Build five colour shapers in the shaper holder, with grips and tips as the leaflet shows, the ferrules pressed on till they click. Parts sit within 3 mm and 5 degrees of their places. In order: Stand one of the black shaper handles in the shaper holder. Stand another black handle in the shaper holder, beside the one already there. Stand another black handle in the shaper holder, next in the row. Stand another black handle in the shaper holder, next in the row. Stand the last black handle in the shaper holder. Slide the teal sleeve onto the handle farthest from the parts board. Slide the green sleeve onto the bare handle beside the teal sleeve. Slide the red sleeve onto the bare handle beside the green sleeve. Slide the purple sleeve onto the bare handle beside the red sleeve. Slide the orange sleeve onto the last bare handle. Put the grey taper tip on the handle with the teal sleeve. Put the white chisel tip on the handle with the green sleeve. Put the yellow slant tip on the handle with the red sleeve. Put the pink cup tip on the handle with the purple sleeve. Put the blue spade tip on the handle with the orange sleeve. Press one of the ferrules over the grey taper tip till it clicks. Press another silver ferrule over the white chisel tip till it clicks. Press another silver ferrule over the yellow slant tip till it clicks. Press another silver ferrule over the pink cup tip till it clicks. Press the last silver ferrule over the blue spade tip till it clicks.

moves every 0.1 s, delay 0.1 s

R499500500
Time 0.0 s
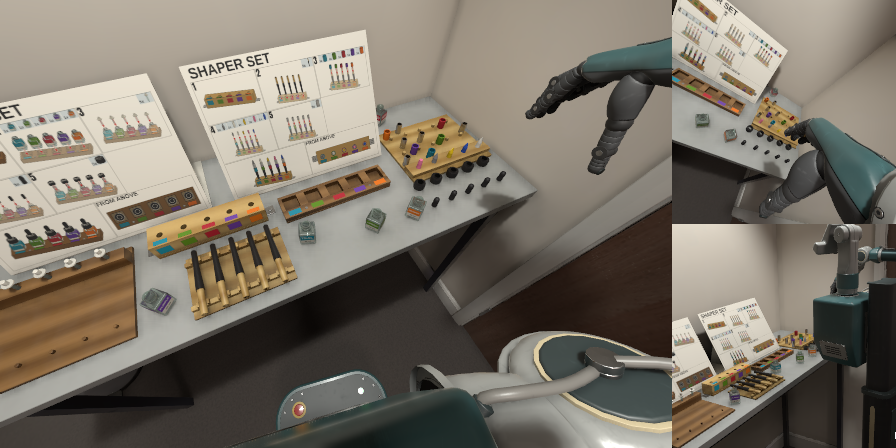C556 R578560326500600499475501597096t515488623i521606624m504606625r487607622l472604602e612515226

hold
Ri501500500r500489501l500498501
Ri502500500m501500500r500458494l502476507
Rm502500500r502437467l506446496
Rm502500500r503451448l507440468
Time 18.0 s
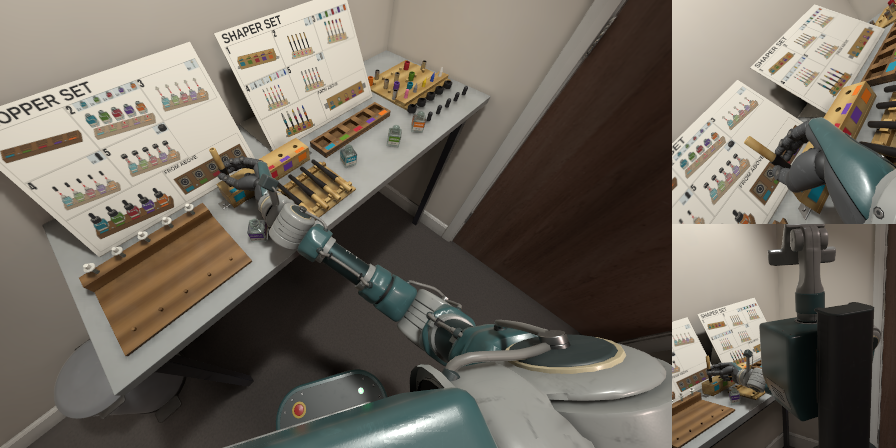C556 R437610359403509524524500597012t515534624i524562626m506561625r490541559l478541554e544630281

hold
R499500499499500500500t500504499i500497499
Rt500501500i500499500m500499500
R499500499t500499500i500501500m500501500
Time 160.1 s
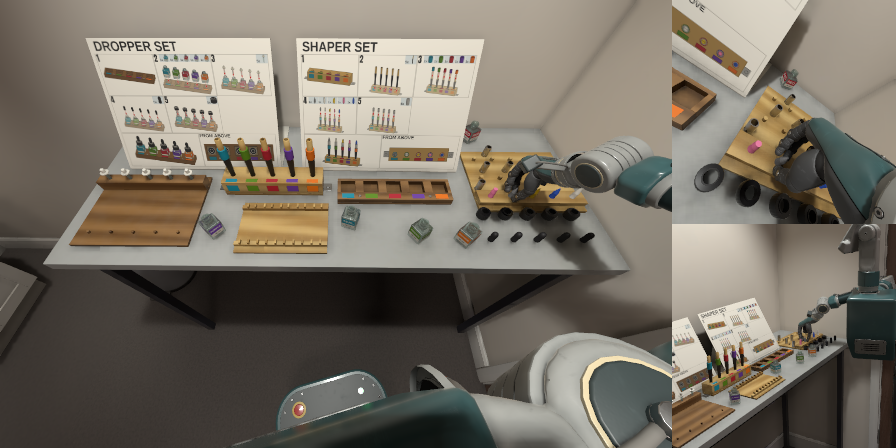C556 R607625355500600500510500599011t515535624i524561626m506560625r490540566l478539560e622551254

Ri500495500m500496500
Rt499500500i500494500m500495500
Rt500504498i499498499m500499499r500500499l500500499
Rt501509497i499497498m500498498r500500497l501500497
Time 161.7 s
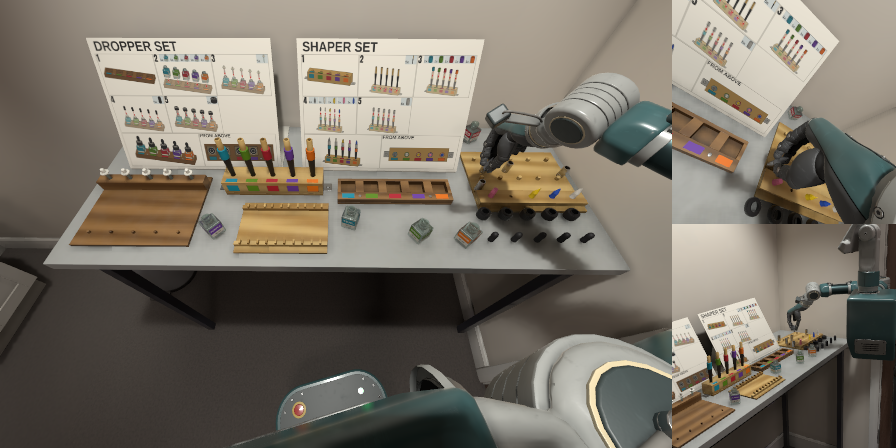C556 R579602357500600500510500599003t515538625i524556626m506557625r490541558l478541553e621551262

R442482503
R441483503
R441484503
R441485503
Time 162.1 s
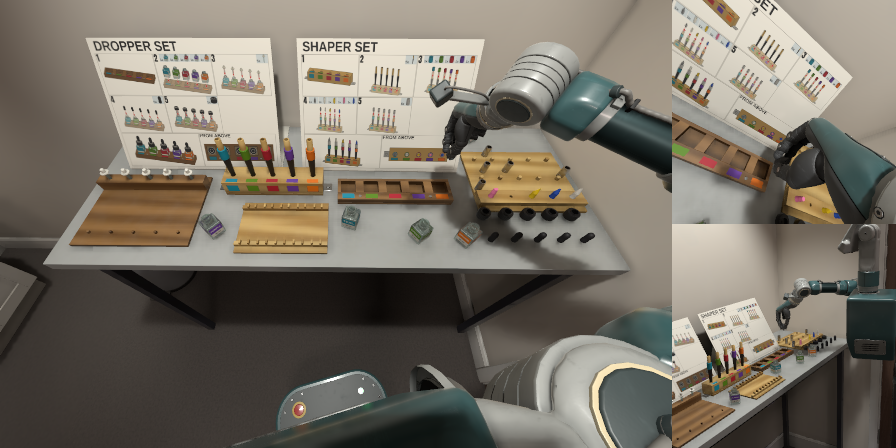C556 R556594359500600500510500599003t515538624i524556626m506556625r490542558l478541552e616553279

R441486503
R441488503
R441489503
R440489503
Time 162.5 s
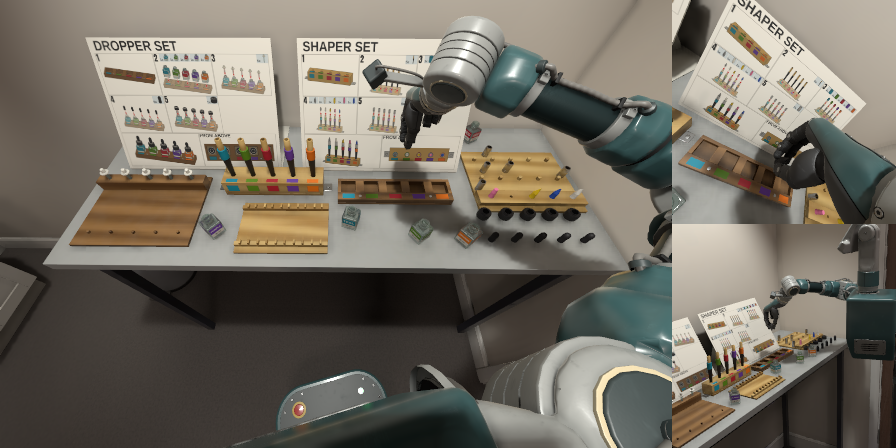C556 R533589361500600500510500599003t515538624i524556626m506556625r490542558l478541552e604554299

R440490503
R440491503
R440492502
R440493502
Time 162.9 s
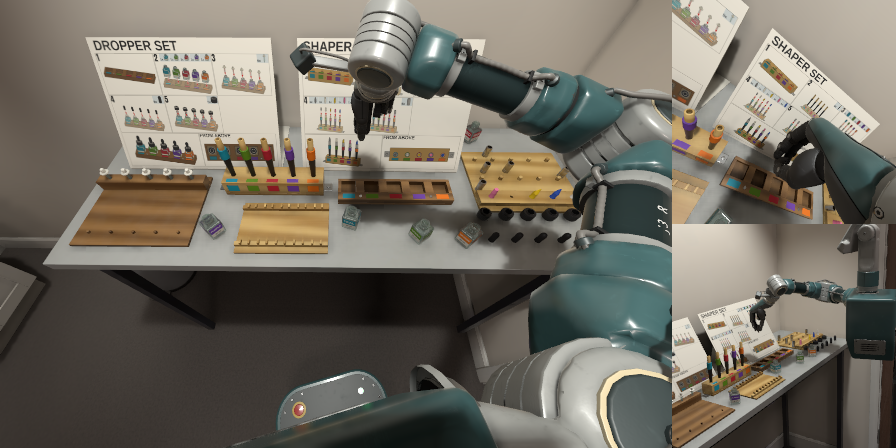C556 R509585362500600500510500599003t515538624i524556626m506556625r490542558l478541552e585554316

R440494503
R440495503
R440495503
R440496503
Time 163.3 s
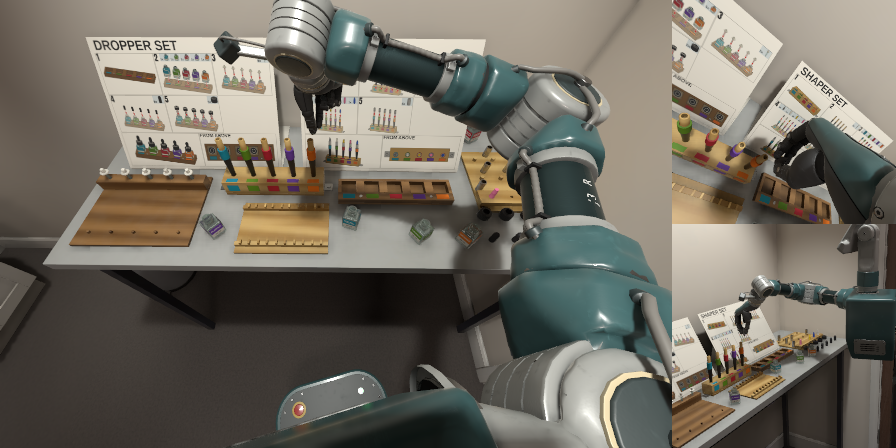C556 R485582364501600500510500599003t515538624i524556626m506556625r490542558l478541552e563553326

R440496503
R440497503
R441498502
R442499502
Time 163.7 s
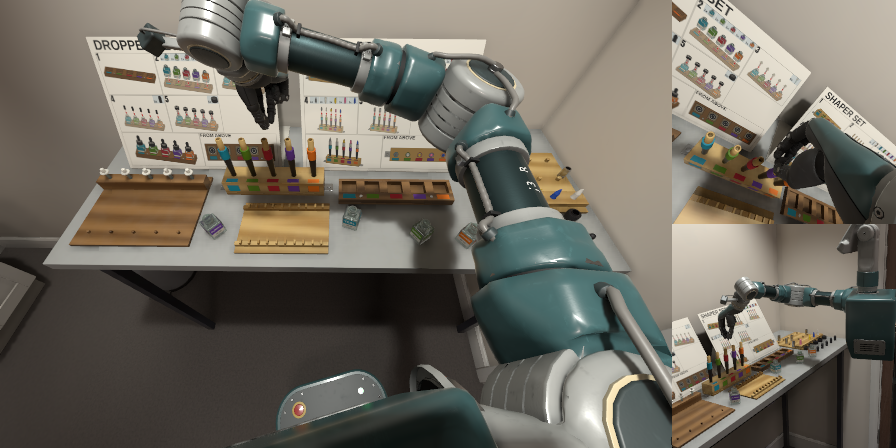C556 R461581366501600500510500599003t515538624i524556626m506556625r490542558l478541552e539552330

R445500503e452466491
R456501502
R470498502
R484501499
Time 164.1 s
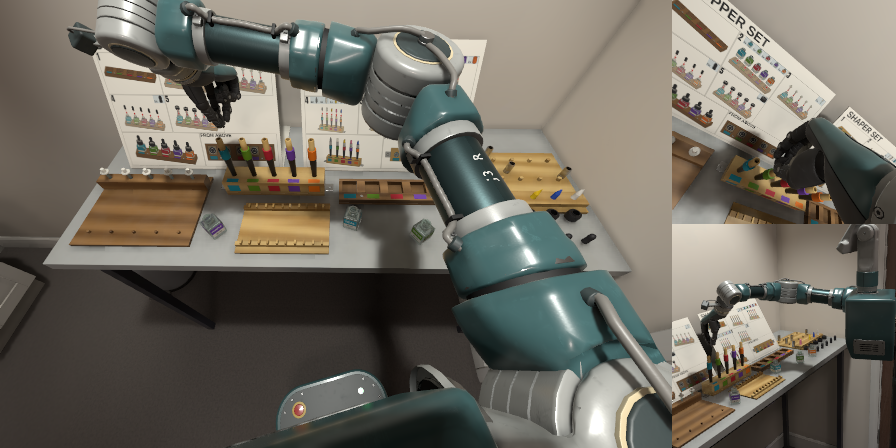C556 R440581367501600500510499599003t515538624i524556626m506556625r490542558l478541552e520542327

R494499500
hold
R501499499500500501500
hold
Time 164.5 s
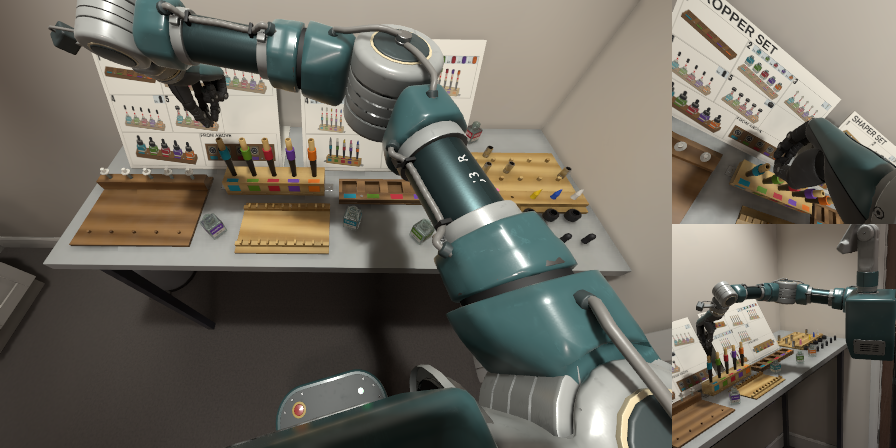C556 R436581367501600500510500599003t515538624i524556626m506556625r490542558l478541552e515543326

R500504499
R499512499502500500500
R499518499502500499500
R500518499
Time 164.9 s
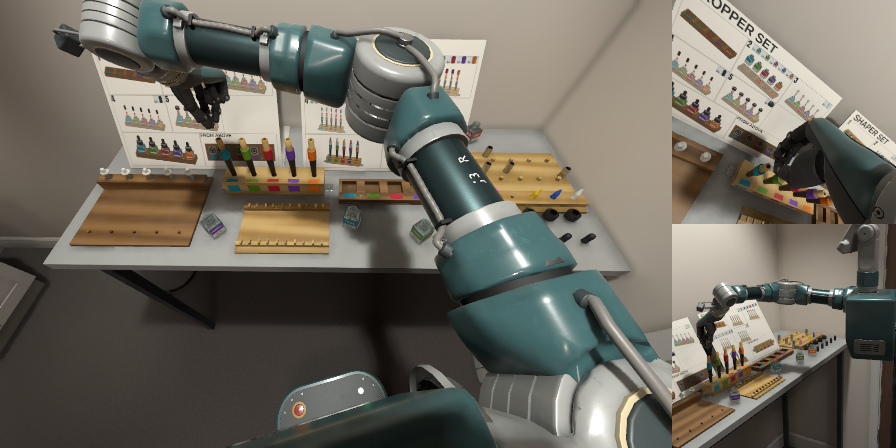C556 R436583367500600501510499599003t515538624i524556626m506556625r490542558l478541552e516544326

R500514499
R500511498
R499507498
R499503499
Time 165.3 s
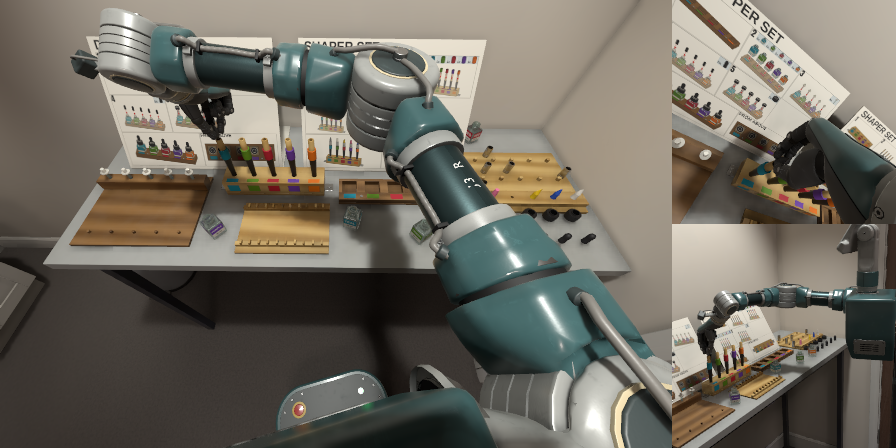C556 R436589367501600502510498599003t515538624i524556626m506556625r490542558l478541552e516547327

hold
hold
hold
R500501499
R500502499t500506498i499497499r500501500
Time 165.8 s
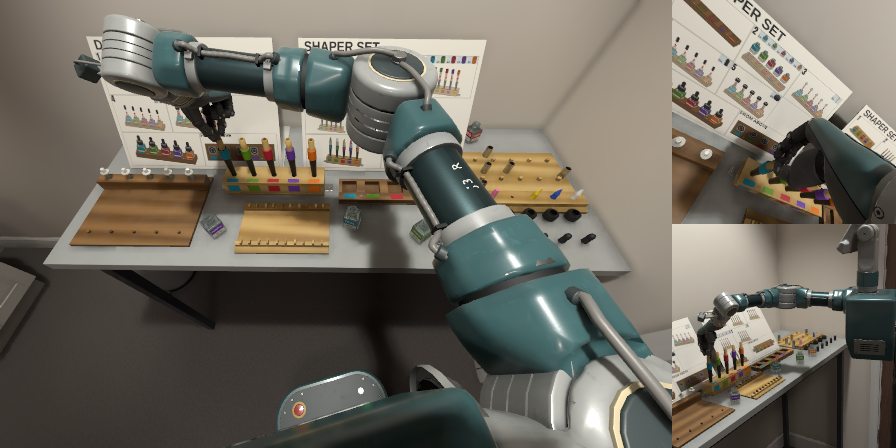C556 R436590367501600502510498599003t515538624i524556626m506556625r490542558l478541552e516548327

Rt500502500i500499500m500499500r500501500
Rt500499500i500501500m500501500r500499500
R500500498t500499500i500501500m500502500r500499500
Rt500498500i500502500m500502500
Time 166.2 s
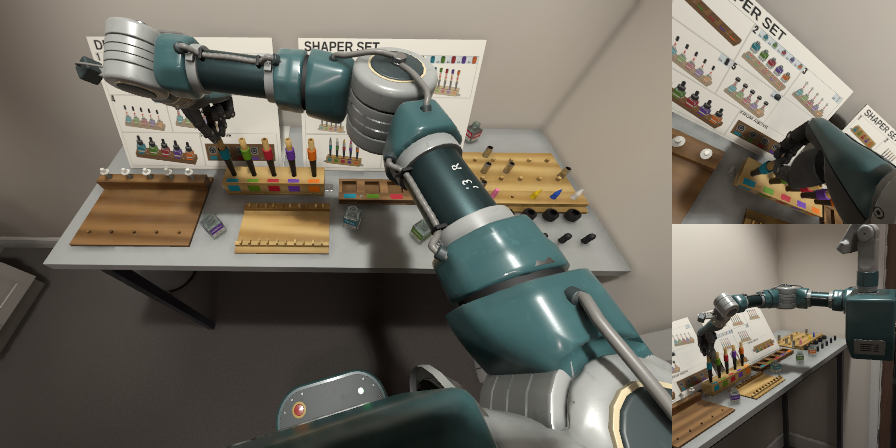C556 R436591368501600502510498599005t515536625i524557626m506557625r490542558l478541552e516548327

Rt500498500i500503500m500503500
Rt500495500i500506500m500506500r500500501l500500501
Rt500493500i500508500m500507500r500498503l500499504
Ri500506500r500499506l500499503
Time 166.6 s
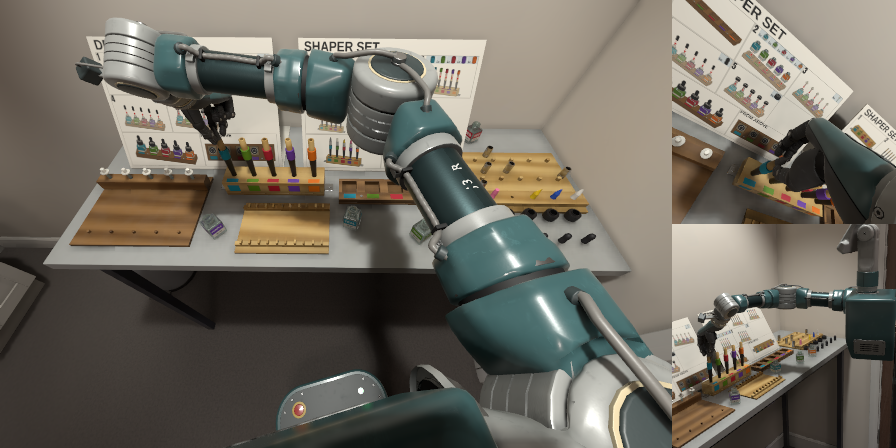C556 R436591367501600502510498599014t515533625i524562626m506562625r490541558l478541553e516548327

Rl500500503
Rl501499503
Rr500500502
Rr500500502l501499503
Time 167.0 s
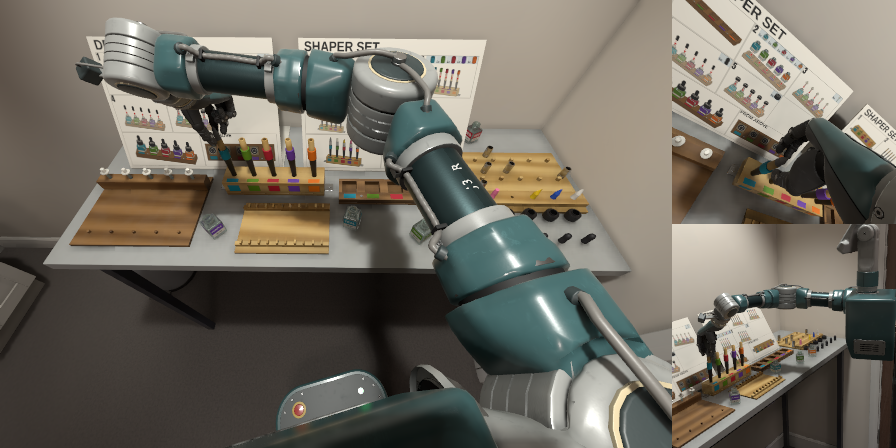C556 R436591367501600502510498599023t515528625i524566626m506566625r490540564l479540557e516548327

hold
R500493499
R500480499e497488499
R501472499e500482498
R504473498500499499500e501485499
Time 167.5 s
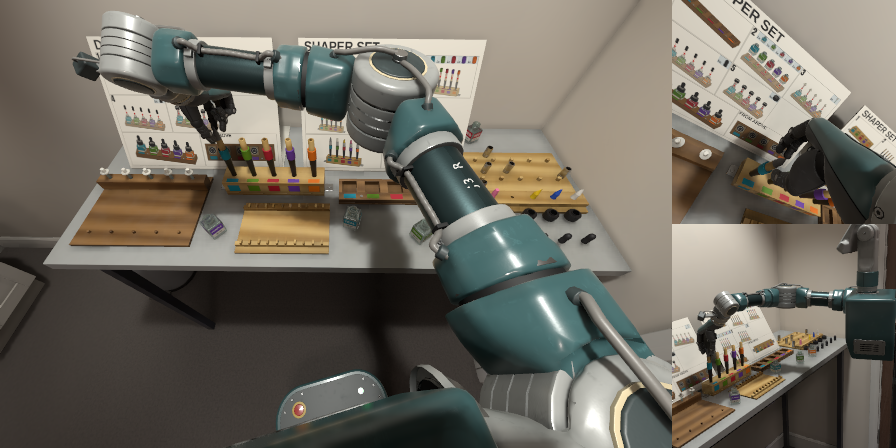C556 R436588367501600502510498599023t515528625i524566626m506566625r490540566l479539560e516547326

R513479498e510491502
R525483497500498498500e522493505
R539488497500498498500e536495507
R550491496499498498500e546498507
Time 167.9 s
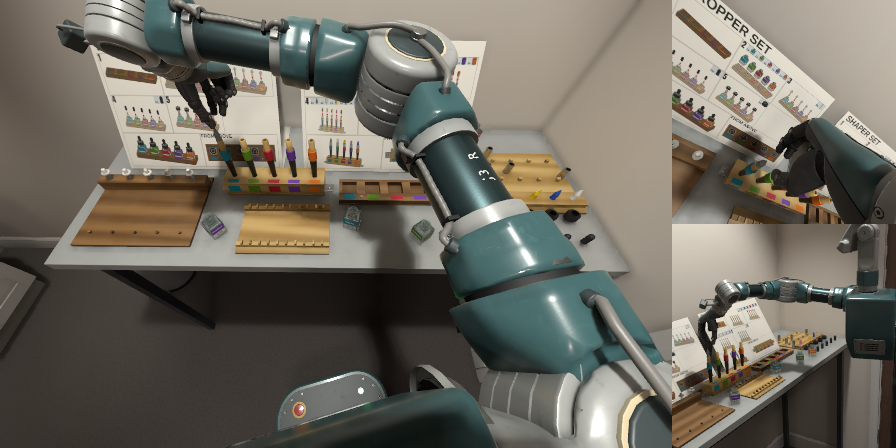C556 R441579367502600502509498600023t515528625i524566626m506566625r490540566l479539560e521542327

R556493496499498498500e552499505
R558496495499498497500e554501502
R558498495e555501498
R557500495499498498500e556501494
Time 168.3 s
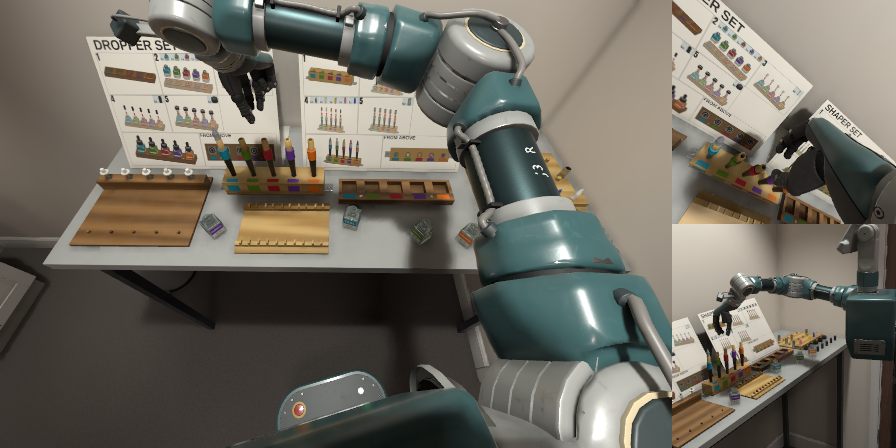C556 R463576366505600501506498600023t515528625i524566626m506566625r490540566l479539560e541541329

R557502495499498498500
R557501495500499498500
R558503495500499498500
R558503495499499498500
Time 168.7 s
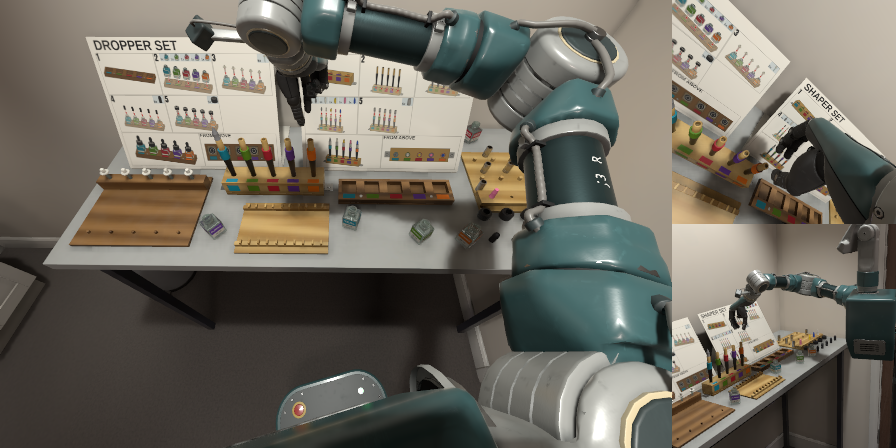C556 R486577364507600501504499600023t515528625i524566626m506566625r490540566l479539560e563542326

R557504496499499498500e551505476
R557504496499499498500
R557505495500499498500
R558506495500499498500
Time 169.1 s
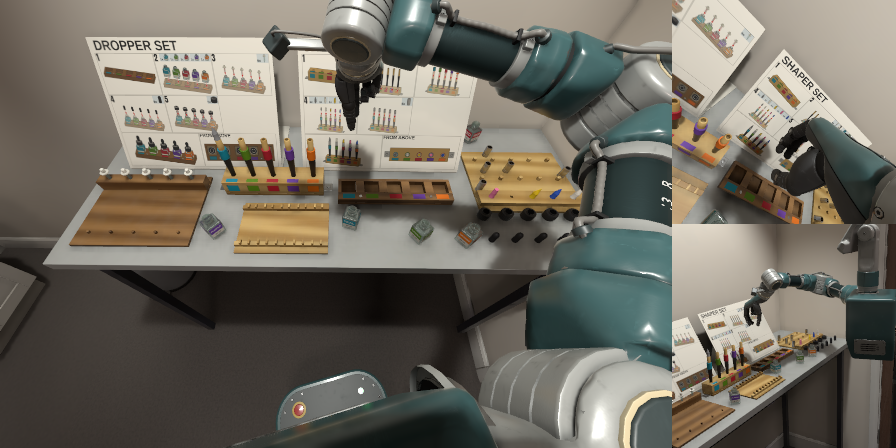C556 R510578363509600501502499600023t515528625i524566626m506566625r490540566l479539560e584544316

R557507495500499498500
R557507495499499498500
R557508495499499498500
R557508495500499498500
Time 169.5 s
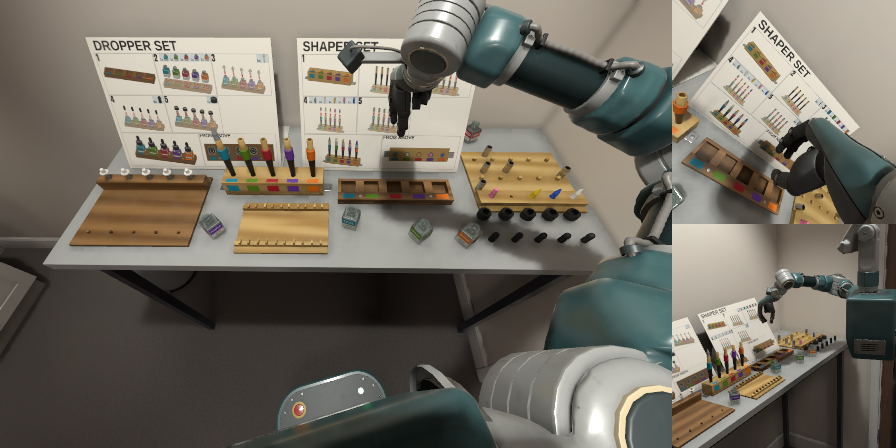C556 R533581362511599500500500600023t515528625i524566626m506566625r490540566l479539560e602548301

R557508495500499498500
R557509495500499498500
R557510496
R557512496500499499500
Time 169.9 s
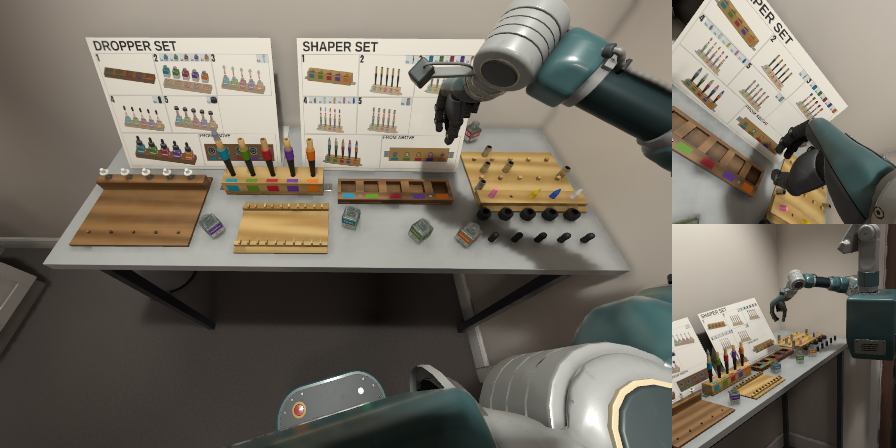C556 R556585360514599500499500600023t515528625i524566626m506566625r490540566l479539560e614551284

R557512495500499499500
R556513495500499498500
R556513495500499498500
R556515495500499498500
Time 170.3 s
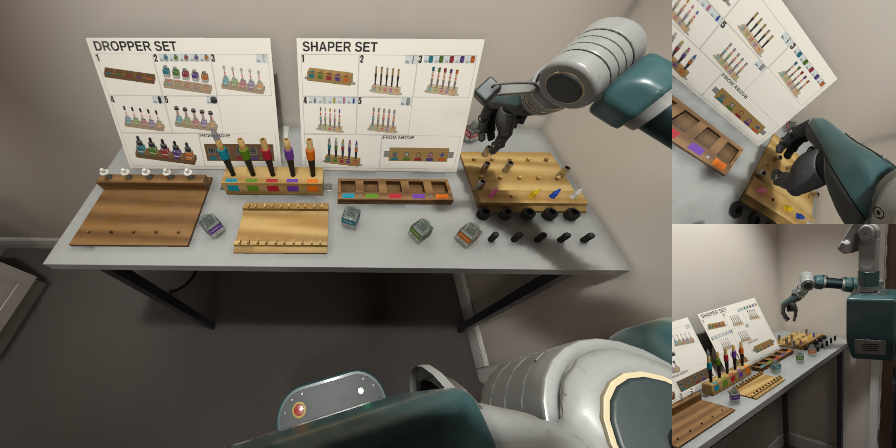C556 R580590359515599500497501600023t515528625i524566626m506566625r490540566l479539560e620552267

R556516495500499499500
R555517495500499499500
R554518496500499498500
R554519496500499498500
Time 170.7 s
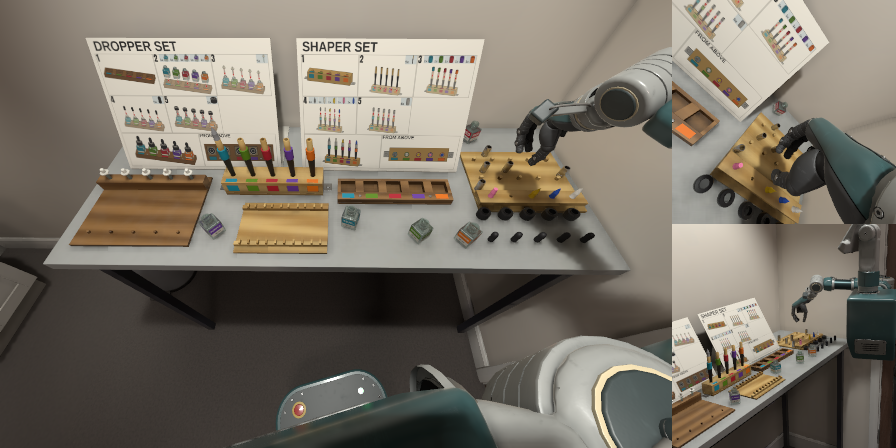C556 R602597358517599500496501600023t515528625i524566626m506566625r490540566l479539560e622550255

R553521495500499498500
R553522495
R551523495500499499500
R549524496500499499500
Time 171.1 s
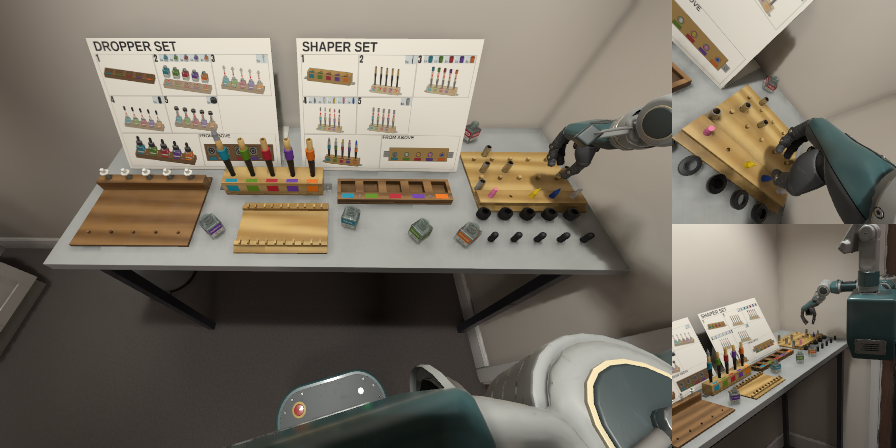C556 R624606357519598499494502600023t515528625i524566626m506566625r490540566l479539560e623549251

R542522496500499498500
R532518497
R519510498
R507504499
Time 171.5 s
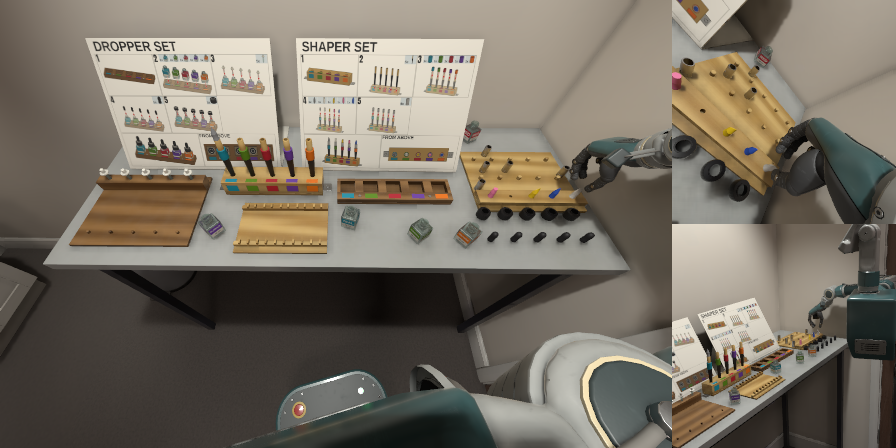C556 R642615355520598499493502600023t515528625i524566626m506566625r490540566l479539560e622549252

hold
hold
R499499499
R499500499t500503500i500496500m501497500
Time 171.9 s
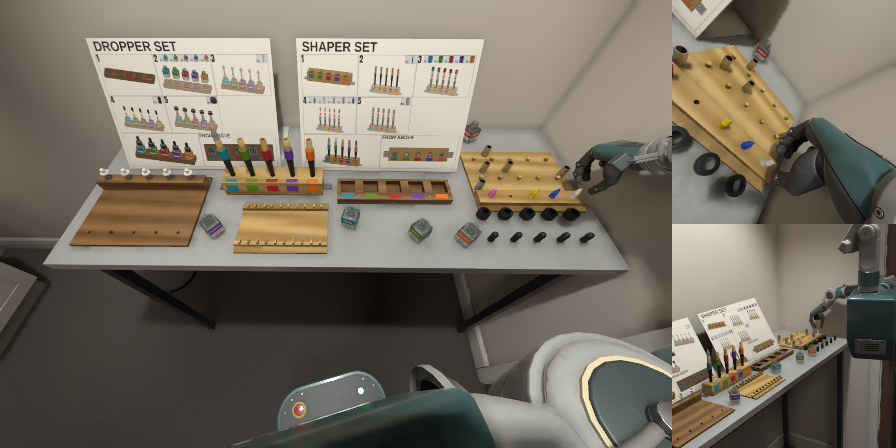C556 R644616355520598499493502600023t515528625i524566626m506566625r490540566l479539560e622550252

R498505499t501505499i499497499m500498499
R496512499t501509498i499495499m500496499r500500497l500500498
R497516499t500501500i500499500m500498500r499500500l500499500
R499517499l500500501
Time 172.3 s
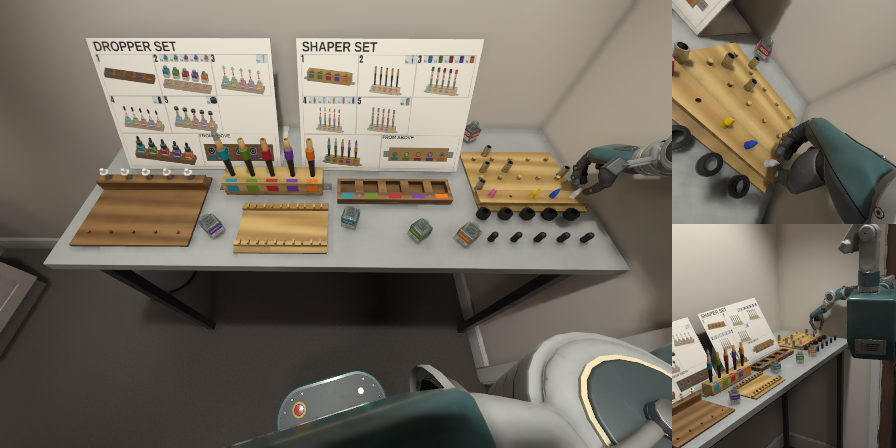C556 R644619355520598499493502600012t516535624i523562625m506563625r490540564l479539559e622550253

R500514499r500500502l500500501
R500510499
R499504499t500499500
R499501499
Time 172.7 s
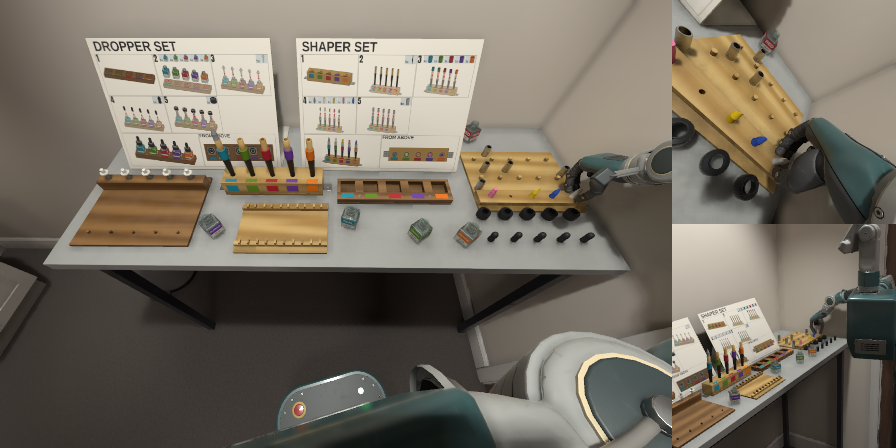C556 R644625355520598500493502600015t515532625i524562625m506562625r490540566l479539560e622550255

hold
Rt500503500i500497500m500497500
Rt500505500i500495500m500495500
Rt500505500i500495500m500495500
Rt500505500i500494500m500495500
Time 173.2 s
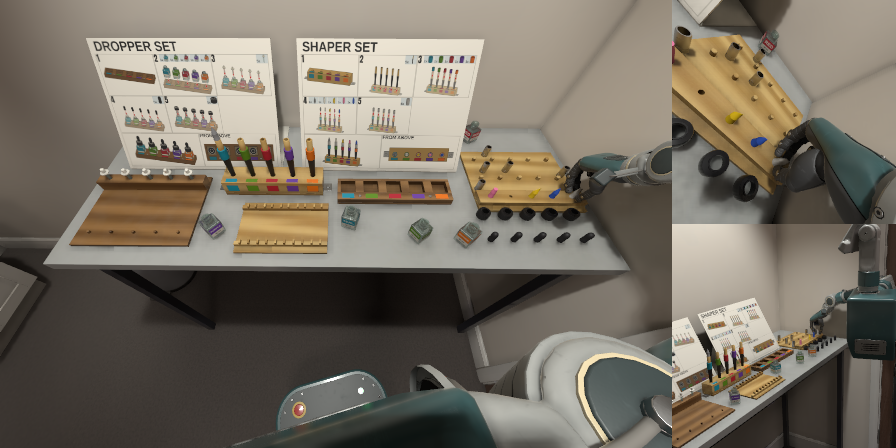C556 R644625356520598500493502600009t515535625i524559626m506558625r490540566l479539560e622550255

Rt500505500i500494500m500495500
Rt500500499i500499500m500495500
Rt500504498i499497498m500499499
Rt501509497i499495498m500499498r500500498l500500498
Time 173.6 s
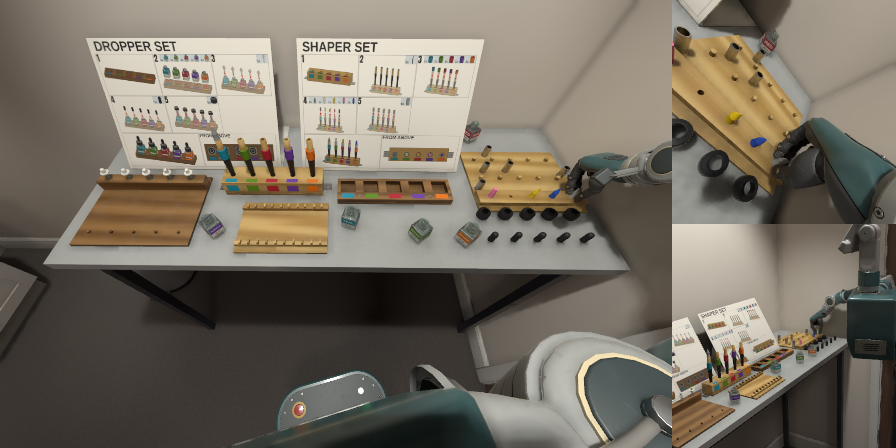C556 R644624356520598500493501600005t515535625i524557626m506554626r490540566l479539560e622550255

R499499498t501511497r500500497l501500497
R498491498t501509498m500498499r500500497
R496481498i499494498m500497499r500500497l501501497
R490473499t501506498r500500497
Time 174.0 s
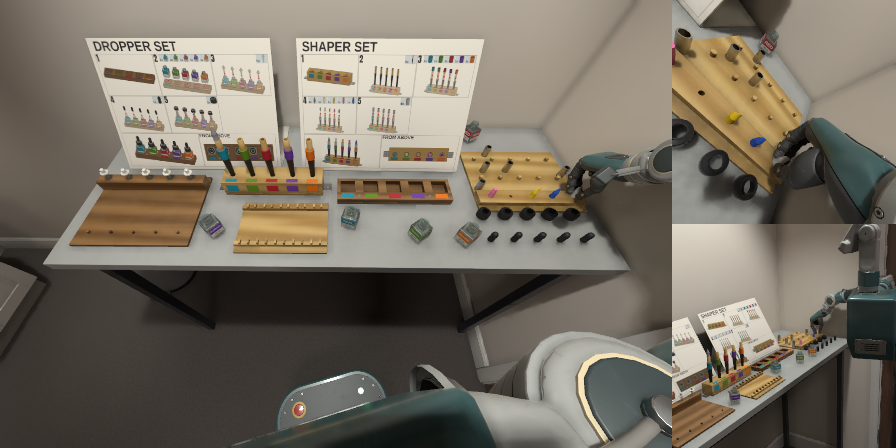C556 R644623355520598499493502600003t515538624i525557626m507555625r490540563l479539557e622550254

R482471500t501505498i498495498l500500498
R469471502m499498499r500501498l500501498
R459471503i499496499
R450472504500499501500
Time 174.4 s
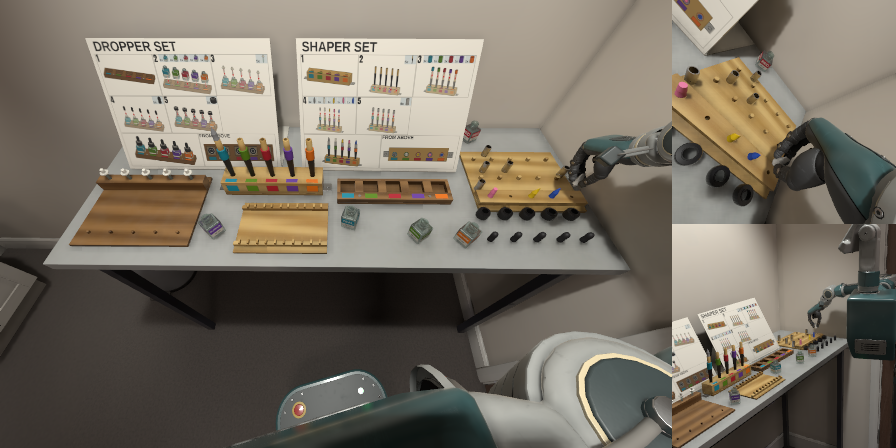C556 R635611356520598500493502600004t515537624i524556626m506554625r490541560l479540554e622549251

R445475504t501507498i499495498r499501500
R443478504t501508498r499501499e500504507
R442481504i499494498m500498499e499506513
R442482504r500501498l500500499
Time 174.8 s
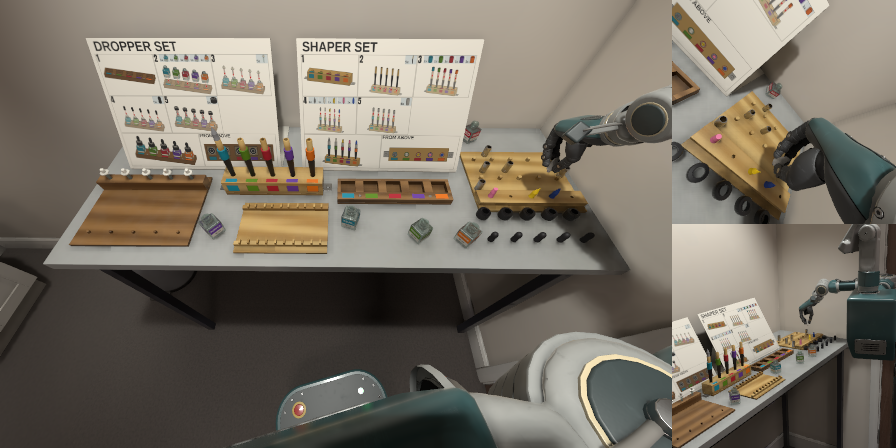C556 R614602358520598500492502600003t515537624i524556626m506554625r490541559l479541554e623548252

R441484504
R441485504i498494498
R440486504
R440487504
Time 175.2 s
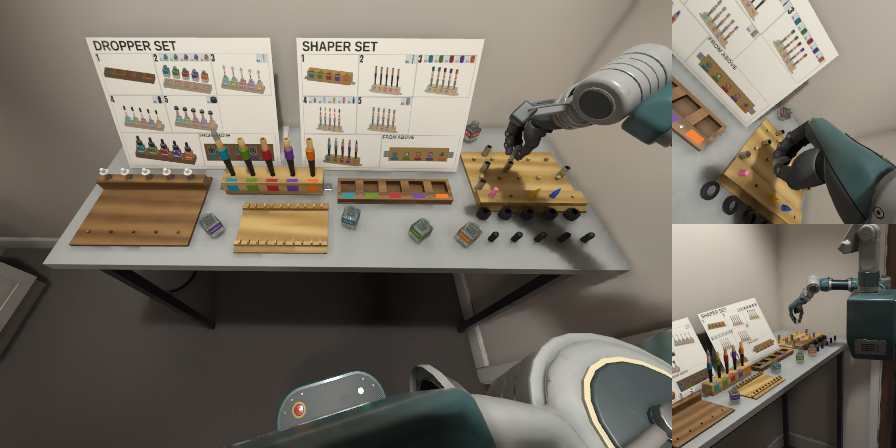C556 R591595359520598500492502600003t514538624i524556626m506554625r490542558l478541553e622550260

R440488503
R440489503
R440490503
R440491503e480503545
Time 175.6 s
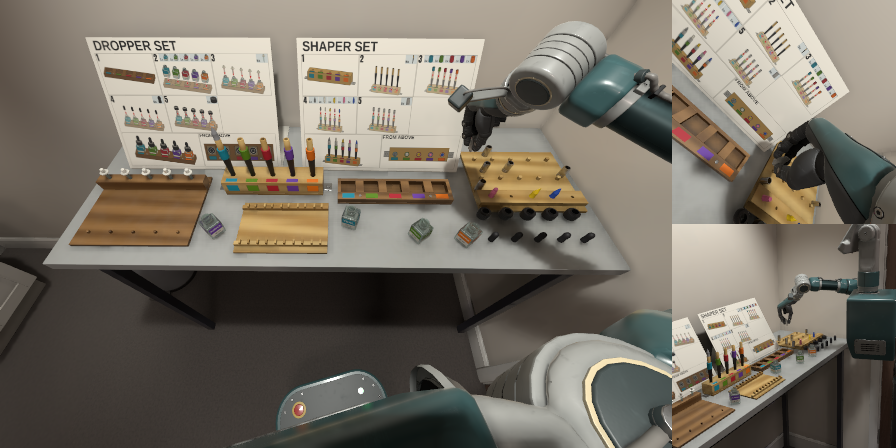C556 R567591361520598500492502600003t514537624i524556626m506554625r490542558l478541553e618553275

R440491503499500501500e476500546
R440491503
R440492503t502505499m500499500
R439493503r500500501
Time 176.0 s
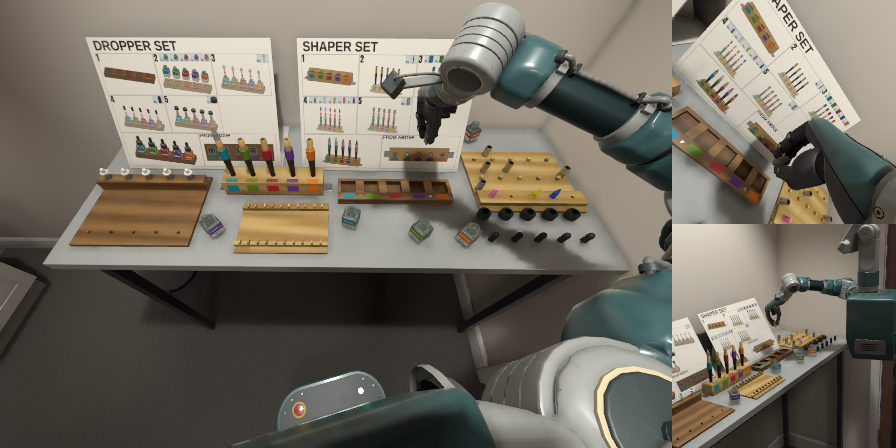C556 R543587363519598499492503600003t514537624i524556626m506554625r490542558l478541553e608554294

R439493503i499495498l500500501
R440493503t502506498e457498539
R440494502e454494536
R440495502501500499500
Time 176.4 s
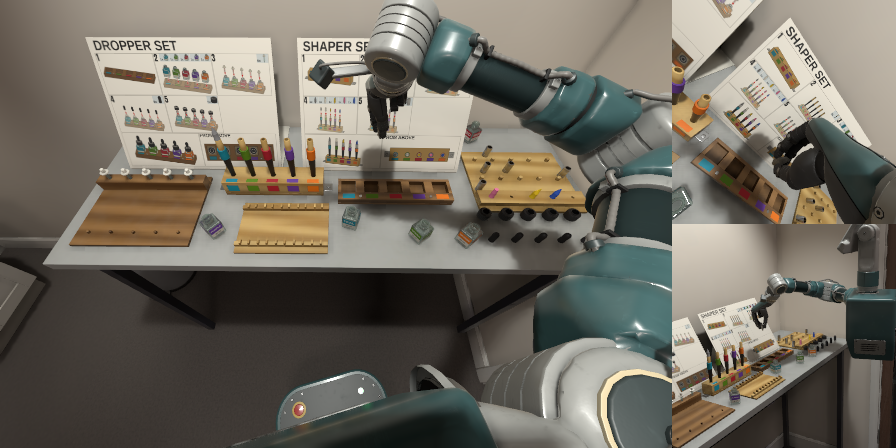C556 R519585364519598499492503600003t515537624i524556626m506554625r490542559l478541553e591554311

R439495502
R439495502
R440495502
R440496502
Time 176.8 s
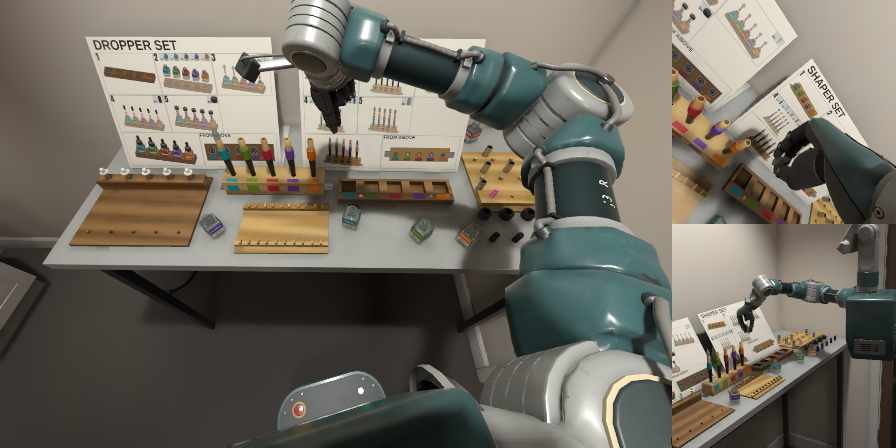C556 R495583365520598499492502600003t515537624i524556626m506554625r490542559l478541553e570552324

R440496502
R440497501e442493509
R440496501e443491504
R441496501t502507498i498494498e443491501
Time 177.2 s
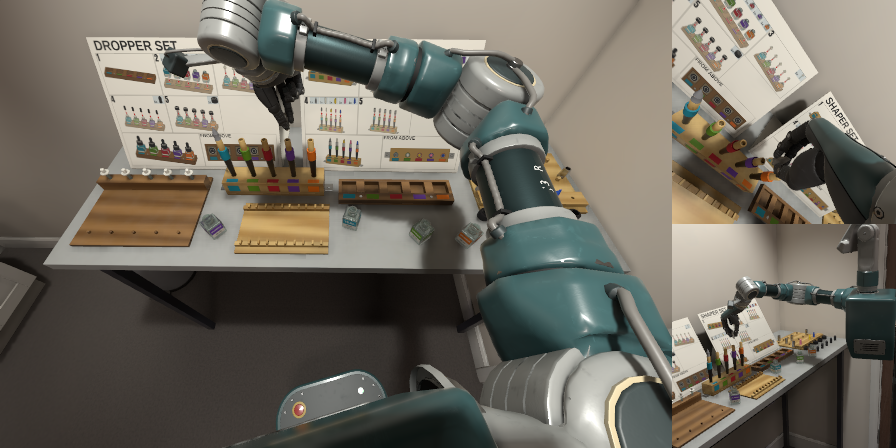C556 R471582367521598499493502600003t515537624i524556626m506554625r490542559l478541553e547551329

R445497501i498493498m500498499
R455497501501500500500t502508498r500500499l501500499
R468501499
R484499500t502507499i499494498m500499500
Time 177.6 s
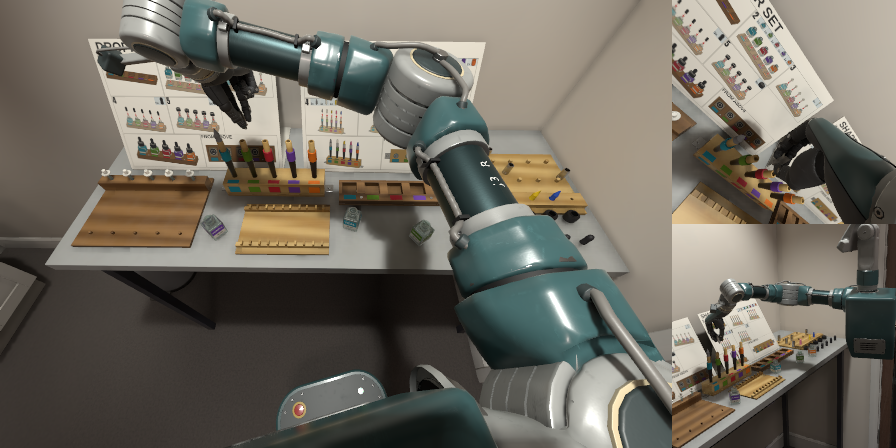C556 R451582368521598500493502600003t515537624i524556626m506554625r490542558l479541553e526548329

Rt502506499m501500500
R500499499r500500501l500500501
Rm500499499
hold
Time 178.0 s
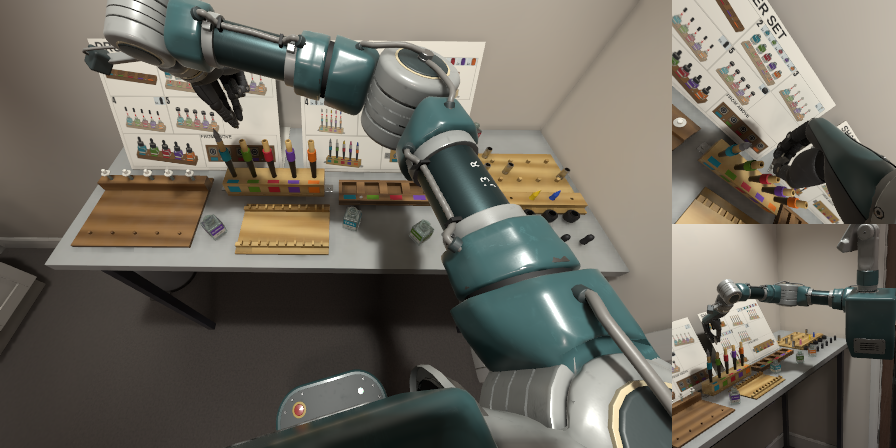C556 R448581368521598500493501600003t515537625i524556626m507555625r490542558l479541553e522548328

R500502498501502502500
R500507498503505504500
R501512497504507505500
R500514497504507504500
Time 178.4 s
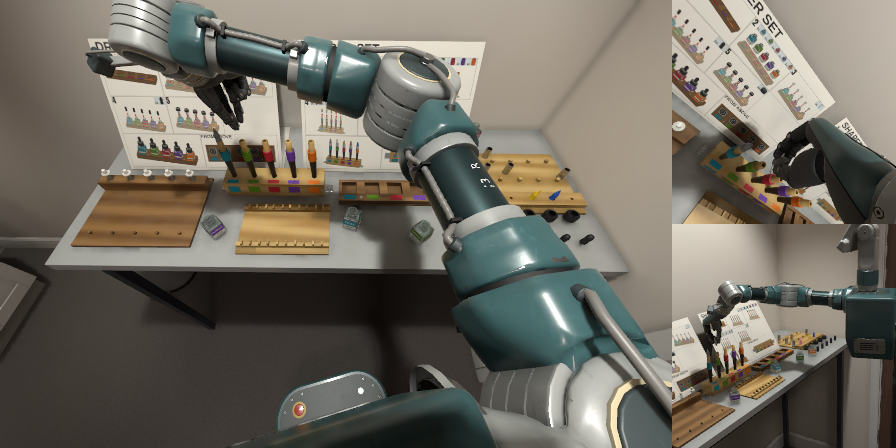C556 R448583367517599502497499600003t515537625i524556626m506554625r490542559l479541554e522549328

R500513498503505503500
R499512498
R499510498
R499509499
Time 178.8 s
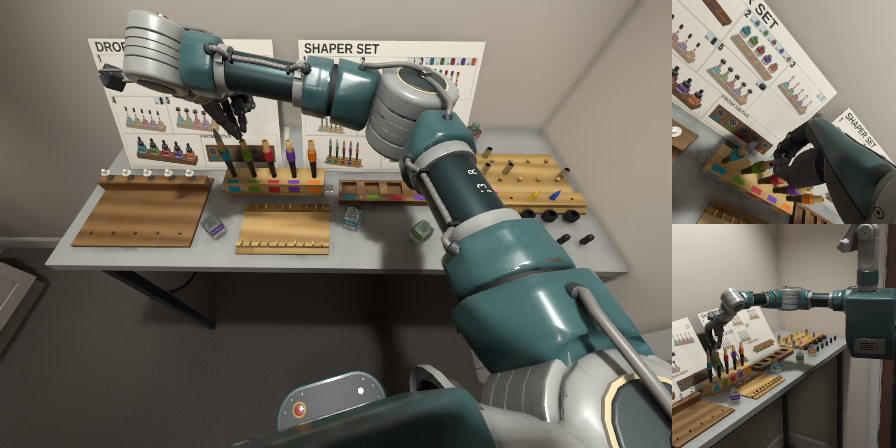C556 R448589367514599504503496600003t515537625i524556626m506554625r490542559l479541554e524553329

R499506499
R500503499
hold
hold
